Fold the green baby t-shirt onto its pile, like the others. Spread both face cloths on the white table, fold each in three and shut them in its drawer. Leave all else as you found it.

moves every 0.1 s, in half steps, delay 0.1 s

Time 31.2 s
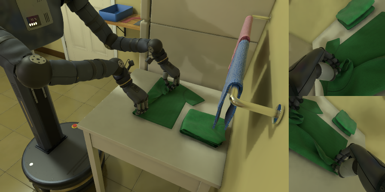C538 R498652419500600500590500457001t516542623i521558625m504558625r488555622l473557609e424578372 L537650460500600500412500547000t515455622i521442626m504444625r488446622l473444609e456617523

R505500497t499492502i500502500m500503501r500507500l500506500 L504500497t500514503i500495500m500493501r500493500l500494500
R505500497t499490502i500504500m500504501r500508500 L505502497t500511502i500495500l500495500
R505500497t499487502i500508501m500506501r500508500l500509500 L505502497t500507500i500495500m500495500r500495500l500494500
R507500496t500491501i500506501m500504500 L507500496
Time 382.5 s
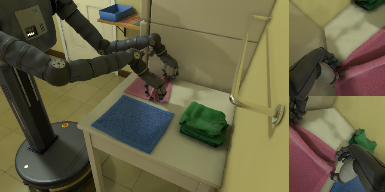C538 R516649441500600500598500479042t515518624i521576625m504576625r487576622l473579609e429592395 L538651485500600500406500535019t515470624i521436626m504436626r487436621l472435610e444626521

Rt500497500i500502500m500502500r500502500l500502500 Li500497500m500497500r500497500l501496500
R500502500 Lt500512499i500493500m500494500r500493500l500493500
R500502500t501497500i500502500m500503500r500502500l500502500 L500498500m500495500
R500502500 Lt501510499i500492500m500492500r500492500l500492500
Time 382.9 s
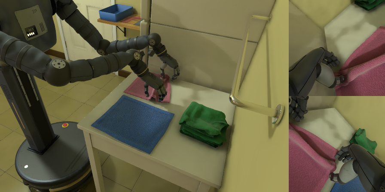C538 R516649441500600499598500479047t515515624i521578625m504578625r487578621l473581609e429592395 L538650485500600500406500535041t515485624i521428626m504428626r487428621l472426610e445626521

Lt500505500i500495500m500495500
Lt500498501
Rt500499500i500502500m500501500r500501500l500501500 Lt500498501i500496500m500495500r500495500l500495499
Lr500496500
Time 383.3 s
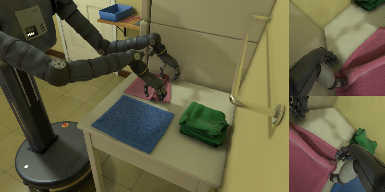C538 R516649441500600499598500479050t515514624i521579625m504580625r488580621l473581609e429592395 L538650485500600500406500535049t515488624i521423626m504423626r487423621l473421610e445625521

L500498500
Ll500499500
Lt500499500
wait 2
R500494500 L500492500
R500488502502498502500 L500482502
